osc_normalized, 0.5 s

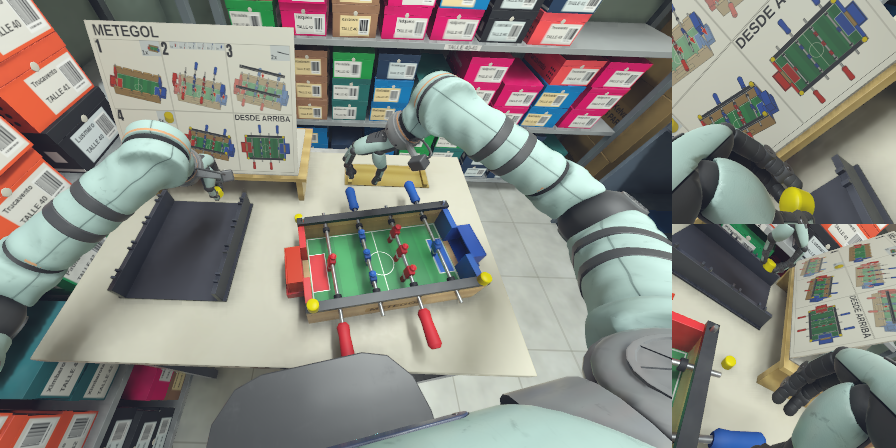R 494 -157 171, 0 0 -100, 58 82 0, 36, tips 12 15 105, 18 64 105, 3 64 105. L 541 151 139, 1 0 -100, -100 -1 -1, 16, tips 12 -23 105, 18 -51 106, 3 -51 105. Base. Head -12 49. Camera 127 -16 552, 56 -13 -82, -20 -98 2

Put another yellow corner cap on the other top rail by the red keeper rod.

[0.000, -0.002, 0.000, 0.000, 0.000, 0.000, 0.09, 0.000, 0.000, 0.000, 0.000, 0.000, 0.000, 0.000, 0.000, 0.000, -0.273, -0.672, 0.064, -0.007, -0.002, -0.214, 0.98, 0.000, 0.000, 0.000, 0.000, 0.000, 0.000, 0.000, 0.000, 0.000, 0.000, 0.000, 0.000, 0.000, 0.000]
